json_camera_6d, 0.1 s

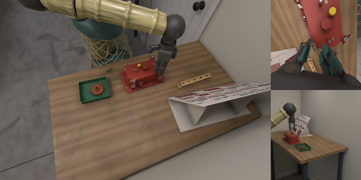R 128 -118 675, -3 47 88, 24 -86 46, 34. Base. Camera 672, 4 -46 -88
{"arm": {"position": [0.128, -0.118, 0.675], "rotation": [-0.970, -0.228, 0.085, 0.241, -0.855, 0.458], "gripper": 0.034}, "base": [0.000, 0.000, 0.000]}

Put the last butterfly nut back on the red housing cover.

{"arm": {"position": [0.087, -0.129, 0.676], "rotation": [-0.991, -0.127, 0.029, 0.126, -0.877, 0.464], "gripper": 0.034}, "base": [0.000, 0.000, 0.000]}
